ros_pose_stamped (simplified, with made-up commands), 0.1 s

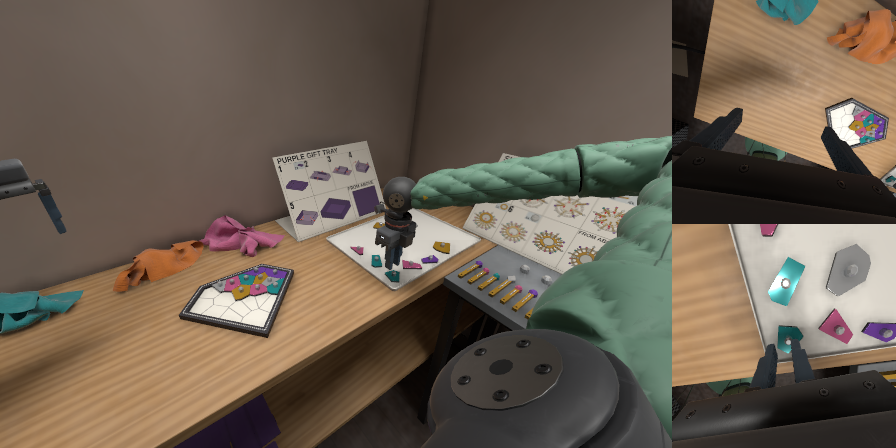R 446 -667 57, 0 0 -100, -14 -99 0, 20. L 788 -9 295, 0 0 -100, 0 -100 0, 110. Base. Camera 120 -72 553, 59 -64 -49, -74 -68 0
right_pose: {position: {x: 0.4461, y: -0.6666, z: 0.0569}, orientation: {x: -0.998, y: 0.070, z: 0.001, w: 0.002}}
right_gripper: {position: 0.0205}
left_pose: {position: {x: 0.7876, y: -0.0095, z: 0.2948}, orientation: {x: -1.000, y: 0.000, z: 0.001, w: 0.001}}
left_gripper: {position: 0.1100}
base: {forward: 0.0000, left: 0.0000, turn_left: 0.000}

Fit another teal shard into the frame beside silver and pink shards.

right_pose: {position: {x: 0.4420, y: -0.6714, z: 0.0463}, orientation: {x: -0.997, y: 0.073, z: 0.002, w: 0.001}}
left_pose: {position: {x: 0.7881, y: -0.0096, z: 0.2946}, orientation: {x: -1.000, y: 0.000, z: 0.001, w: 0.001}}
